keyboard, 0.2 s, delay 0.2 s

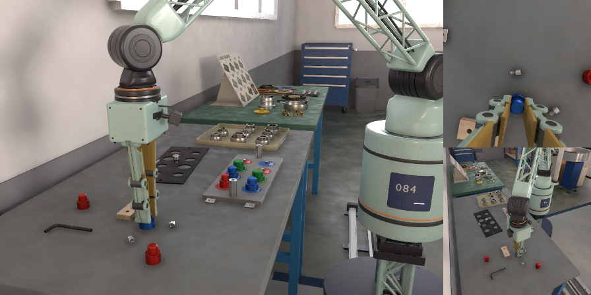R -167 376 803, 0 100 0, -22 0 -97, 22. Base. Camera 1218, 0 29 96, 100 1 0

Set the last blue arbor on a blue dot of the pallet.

> d16 r19 w20 x22
